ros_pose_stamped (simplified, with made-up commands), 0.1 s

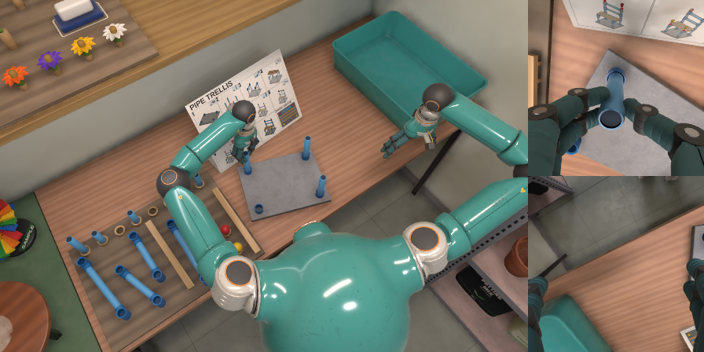R 375 -342 1098, 0 0 -100, 0 100 0, 126, tips 0 -75 146, 12 74 147, -12 74 147. L 534 149 956, -1 4 -100, 57 -82 -4, 11, tips 0 13 144, 12 -14 145, -12 -16 146. Base. Camera -183 181 2093, 48 -6 -88, -17 -98 -3
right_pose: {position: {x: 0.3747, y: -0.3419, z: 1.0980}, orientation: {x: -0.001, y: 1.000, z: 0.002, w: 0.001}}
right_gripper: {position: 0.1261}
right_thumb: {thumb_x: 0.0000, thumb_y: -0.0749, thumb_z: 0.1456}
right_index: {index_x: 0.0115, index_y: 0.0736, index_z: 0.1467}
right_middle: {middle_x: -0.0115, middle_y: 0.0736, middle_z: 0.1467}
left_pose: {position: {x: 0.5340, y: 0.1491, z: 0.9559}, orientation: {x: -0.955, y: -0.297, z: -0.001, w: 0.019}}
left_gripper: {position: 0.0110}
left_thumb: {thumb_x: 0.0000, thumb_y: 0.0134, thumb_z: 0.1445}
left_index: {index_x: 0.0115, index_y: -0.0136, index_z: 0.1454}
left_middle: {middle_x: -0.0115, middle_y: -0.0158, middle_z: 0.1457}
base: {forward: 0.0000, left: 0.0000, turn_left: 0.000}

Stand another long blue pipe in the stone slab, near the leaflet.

right_pose: {position: {x: 0.3753, y: -0.3417, z: 1.0988}, orientation: {x: -0.001, y: 1.000, z: 0.002, w: 0.001}}
left_pose: {position: {x: 0.5329, y: 0.1489, z: 0.9560}, orientation: {x: -0.955, y: -0.297, z: 0.001, w: 0.020}}
left_gripper: {position: 0.0000}
left_thumb: {thumb_x: 0.0000, thumb_y: 0.0144, thumb_z: 0.1445}
left_index: {index_x: 0.0115, index_y: -0.0147, index_z: 0.1454}
left_middle: {middle_x: -0.0115, middle_y: -0.0168, middle_z: 0.1458}
